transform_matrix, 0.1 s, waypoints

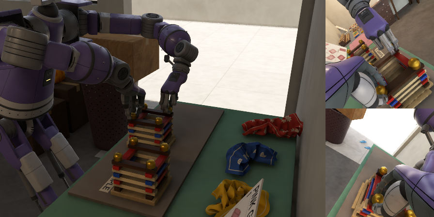R 416 -26 138, 0 -1 -100, 13 99 -1, 17, tips 15 31 124, 25 63 125, 6 63 125, -10 42 57. L 515 78 137, 0 0 -100, 12 99 0, 17, tips 16 -31 124, 25 -63 125, 6 -63 125, -10 -41 57. Base. Camera 922 -1007 634, -34 85 -39, 93 37 1
right matrix: -0.992 0.127 0.003 0.416 0.127 0.992 -0.007 -0.026 -0.004 -0.006 -1.000 0.138; gripper: 0.017; thumb: 0.015 0.031 0.124; index: 0.025 0.063 0.125; middle: 0.006 0.063 0.125; ring: -0.010 0.042 0.057
left matrix: -0.993 0.121 0.001 0.515 0.121 0.993 -0.002 0.078 -0.001 -0.001 -1.000 0.137; gripper: 0.017; thumb: 0.016 -0.031 0.124; index: 0.025 -0.063 0.125; middle: 0.006 -0.063 0.125; ring: -0.010 -0.041 0.057
base: 0.000 0.000 0.000

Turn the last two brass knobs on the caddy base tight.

right matrix: -0.930 0.367 0.001 0.415 0.367 0.930 -0.008 -0.026 -0.004 -0.007 -1.000 0.138; gripper: 0.003; thumb: 0.018 0.055 0.114; index: 0.022 0.049 0.120; middle: 0.006 0.051 0.119
left matrix: -0.930 0.367 -0.001 0.516 0.367 0.930 -0.002 0.078 0.000 -0.002 -1.000 0.138; gripper: 0.002; thumb: 0.017 -0.055 0.115; index: 0.022 -0.050 0.121; middle: 0.006 -0.051 0.120; ring: -0.010 -0.042 0.056
